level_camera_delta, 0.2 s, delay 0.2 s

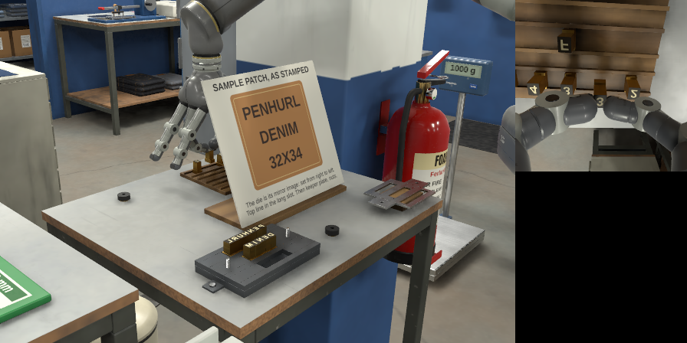R -102 391 1168, 0 100 0, -71 0 -70, 5, tips 0 -16 158, 30 111 168, 0 12 161, -30 117 163. Base. Camera 446, 0 35 94, 100 -1 0

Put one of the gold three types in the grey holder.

R500470499500500500495t500502499i500500500m500496498r500500500 B500500500
